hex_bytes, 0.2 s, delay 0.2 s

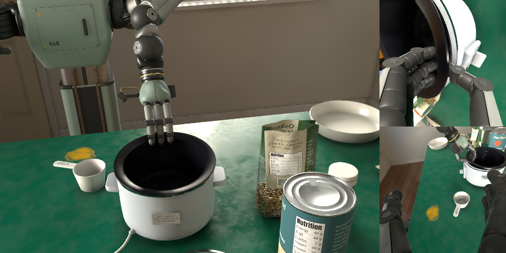R -491 318 959, 93 33 17, 16 8 -98, 126, tips 0 -75 145, 23 74 147, 0 74 147, -23 74 147. L -96 512 883, 10 85 -52, -15 53 83, 2, tips 0 7 141, 23 -17 145, 0 -13 147, -23 -18 146. Camera 679, -2 48 88, 100 4 0

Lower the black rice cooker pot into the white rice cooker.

8008008008008008000008008008008008008008008008008008008008088027E8800800800C5B80086780D8007F27FF8007C07FD8007DA80A
